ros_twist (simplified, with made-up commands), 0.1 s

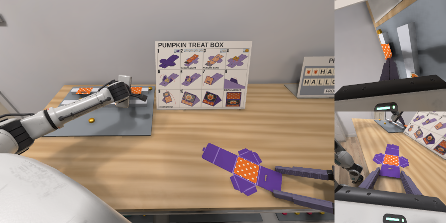R 491 -148 18, -1 85 -53, 100 1 0, 75. L 588 540 42, 64 52 -57, -56 -19 -81, 0. Base. Head 31 43. Camera 141 43 499, 63 38 -68, 52 -86 0

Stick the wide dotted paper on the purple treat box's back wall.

right_twist: {linear: {x: 0.000, y: 0.000, z: 0.000}, angular: {x: 0.00, y: 0.00, z: 0.00}}
right_gripper: {position: 0.070}
left_twist: {linear: {x: 0.001, y: -0.001, z: 0.048}, angular: {x: -0.07, y: -0.03, z: 0.00}}
left_gripper: {position: 0.000}
cmd_vel: {linear: {x: 0.000, y: 0.000}, angular: {z: 0.00}}
head: {pan: 0.00, tilt: 0.00}
